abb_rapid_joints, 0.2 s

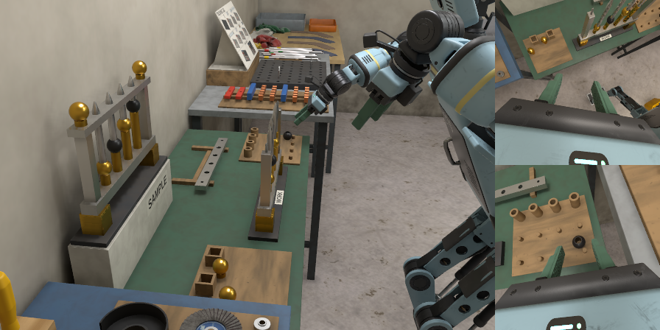R joints 127 82 -125 109 45 -33 54, 539 -474 87, 69 -1 -73, 0 -100 1, 52. L joints 152 85 -84 126 -67 91 -166, 381 339 396, 41 -29 -86, -57 -82 0, 56. Torso joints 406. Base. Camera 495 1244 718, 12 -89 -44, -99 -14 0
T_ROB_R: MoveAbsJ [127.0,82.2,-124.7,109.2,45.2,-32.6,53.8], vmax, fine, tool0;
T_ROB_R: g_MoveTo 52.1;
T_ROB_L: MoveAbsJ [152.4,84.7,-83.7,126.3,-67.0,91.0,-166.4], vmax, fine, tool0;
T_ROB_L: g_MoveTo 56.0;
Set_torso [405.7];
Set_base [0.0,0.0,0.0];

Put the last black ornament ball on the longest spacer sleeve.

T_ROB_R: MoveAbsJ [126.8,82.1,-124.7,109.2,44.8,-32.6,54.3], vmax, fine, tool0;
Set_base [0.2,0.0,0.0];
